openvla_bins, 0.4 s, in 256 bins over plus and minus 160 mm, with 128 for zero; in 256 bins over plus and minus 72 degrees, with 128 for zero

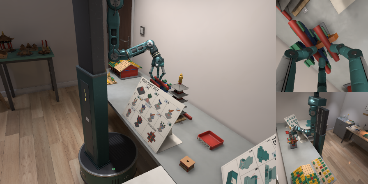R 147 -110 1352, 3 90 44, -77 -26 58, 32, tips 0 -22 152, 26 15 153, -18 10 153. Base. Camera 729, 5 -89 -45

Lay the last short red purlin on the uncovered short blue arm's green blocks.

191 132 127 128 121 128 139 128 110 128 144 137 128 112 137 128 128 128 128
